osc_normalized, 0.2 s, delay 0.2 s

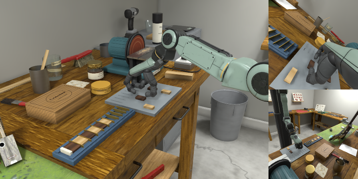R 649 -114 28, 0 0 -100, 100 6 0, 24, tips 22 26 129, 22 86 130, 8 52 90, -13 49 79. Base. Camera 151 649 463, 52 -75 -41, -83 -56 -2

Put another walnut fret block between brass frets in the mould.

[0.002, -0.001, -0.020, 0.000, 0.000, 0.000, 0.58, 0.000, 0.000, 0.000, 0.000, 0.000, 0.000, 0.000, 0.000, 0.000, 0.000, 0.000, 0.000, 0.000, 0.000, 0.000]
